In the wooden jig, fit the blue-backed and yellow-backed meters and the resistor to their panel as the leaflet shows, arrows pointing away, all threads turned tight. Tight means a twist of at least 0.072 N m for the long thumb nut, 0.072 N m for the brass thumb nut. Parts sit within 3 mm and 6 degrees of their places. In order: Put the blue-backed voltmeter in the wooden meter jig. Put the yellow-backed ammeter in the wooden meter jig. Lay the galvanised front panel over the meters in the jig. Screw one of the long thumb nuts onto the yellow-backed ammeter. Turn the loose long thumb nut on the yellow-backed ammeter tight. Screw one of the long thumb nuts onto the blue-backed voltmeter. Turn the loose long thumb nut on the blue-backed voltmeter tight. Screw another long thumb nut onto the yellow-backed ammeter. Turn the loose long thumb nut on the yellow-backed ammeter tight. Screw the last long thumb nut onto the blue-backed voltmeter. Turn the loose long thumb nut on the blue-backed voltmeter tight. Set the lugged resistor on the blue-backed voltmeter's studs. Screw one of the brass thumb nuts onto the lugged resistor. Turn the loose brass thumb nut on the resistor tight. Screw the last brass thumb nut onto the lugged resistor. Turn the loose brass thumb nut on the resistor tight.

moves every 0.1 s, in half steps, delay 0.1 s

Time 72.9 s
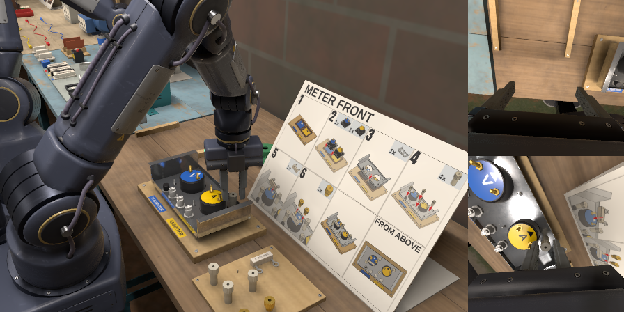C530 R499637443500600500597500525024e485526387 L436619510500600500553500415110e375513493

R498500499500386500500
R500500500500388500500
R499498497500388500500
R498498499500390500500
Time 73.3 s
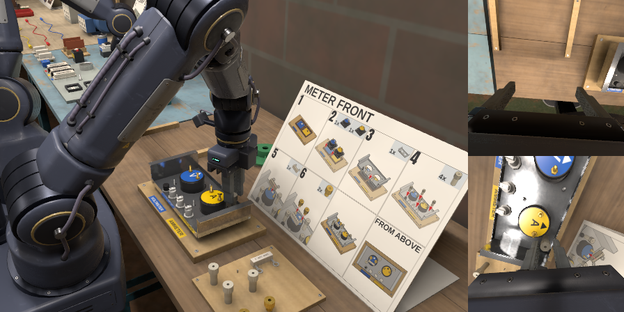C530 R499637443500600500548500588024e489529384 L436619510500600500553500415110e375513493

R498498499500388500500e525522481
R498500499500386500500
R498500499500388500500
R498500499500394500475
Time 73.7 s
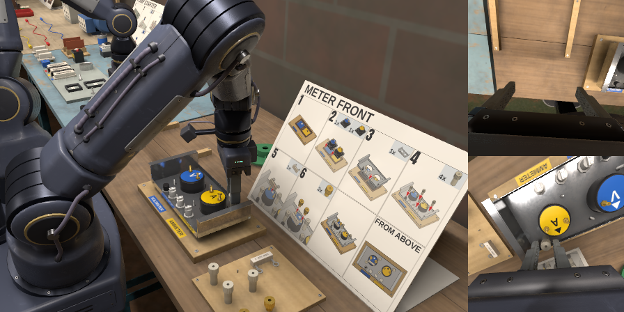C530 R499637443500600500462500593024e495534379 L436619510500600500553500415110e375513493

R498498499500426500500
R498498499500468500500
hold
R498500499500498500500
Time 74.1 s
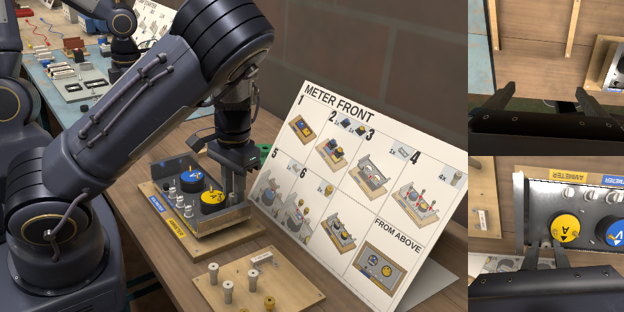C530 R499637443500600500433500575019e497536378 L436619510500600500553500415110e375513493

hold
hold
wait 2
R498500499500546500500
R498500499501592498500
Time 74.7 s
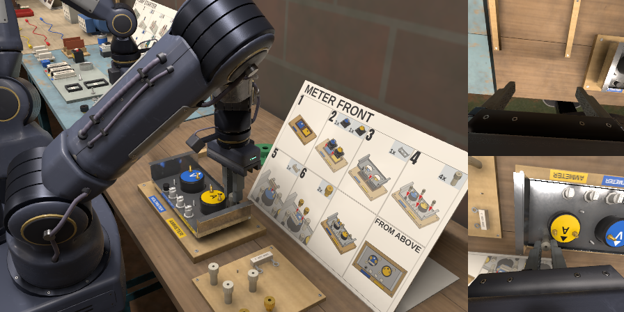C530 R499637443500600500435500576016e497536378 L436619510500600500553500415110e375513493

R498500499501614498500
R498500499500614500500
R498502499500614500500
R498502499501616498500
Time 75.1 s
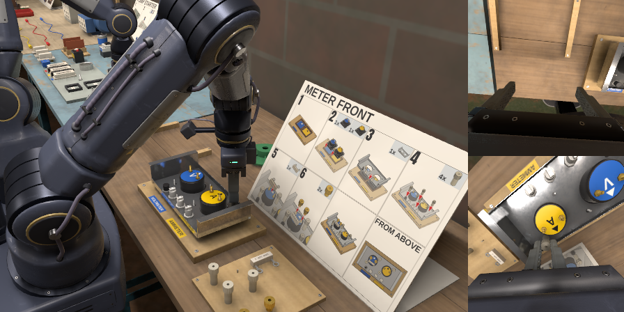C530 R499637443500600500509500600016e493531381 L436619510500600500553500415110e375513493

R498502499501614498500
R500502500500616500500
R499502502500618500500e484490516
R499502502501616498500
